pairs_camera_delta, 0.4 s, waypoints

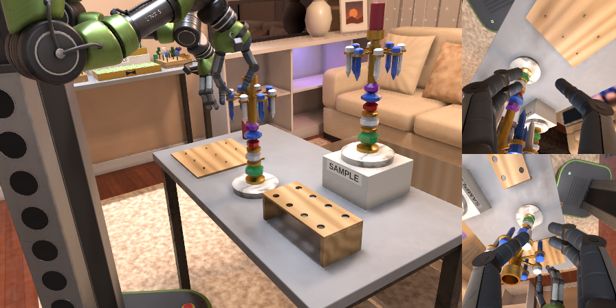R 11 -163 929, 8 89 45, -96 19 -20, 27, tips 0 -23 146, 12 21 147, -12 21 146. L -42 -159 1173, 21 94 27, 41 -34 85, 47, tips 0 33 145, 12 -32 147, -12 -32 147. Base. Camera 538, -7 -92 -39

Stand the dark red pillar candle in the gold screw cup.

R: position x=-58 y=+98 z=-117 rotation rx=+7.1 ry=+26.3 rz=+12.2 grip=-1 thumb thumb_x=+0 thumb_y=+0 thumb_z=+0 index index_x=+0 index_y=+0 index_z=+0 middle middle_x=+0 middle_y=+0 middle_z=+0 | L: position x=+98 y=-4 z=+138 rotation rx=+1.5 ry=-0.5 rz=+7.3 grip=+1 thumb thumb_x=+0 thumb_y=+0 thumb_z=+0 index index_x=+0 index_y=+0 index_z=+0 middle middle_x=+0 middle_y=+0 middle_z=+0 | base forward=+0 left=+0 turn_left=+0.0
